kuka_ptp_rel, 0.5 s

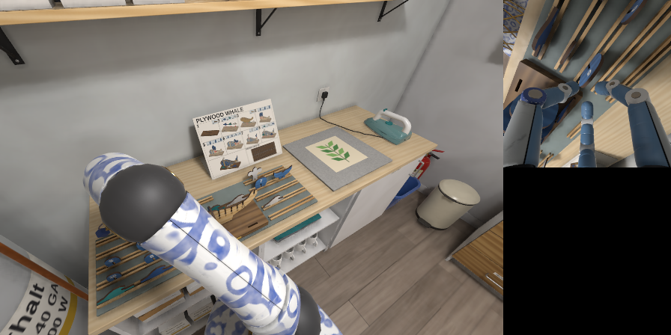R joints -46 34 -25 92 16 58 10, 498 234 129, 0 0 -100, 100 10 0, 26, tips 0 -21 146, 18 11 146, -18 11 146. Torso joints 521. Base. Camera 12 110 731, 64 -36 -68, -50 -87 0

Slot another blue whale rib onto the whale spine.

PTP_REL {A1 -0.65, A2 2.36, A3 -0.21, A4 -1.09, A5 1.18, A6 -0.64, A7 4.51}
GRIP(26.4)
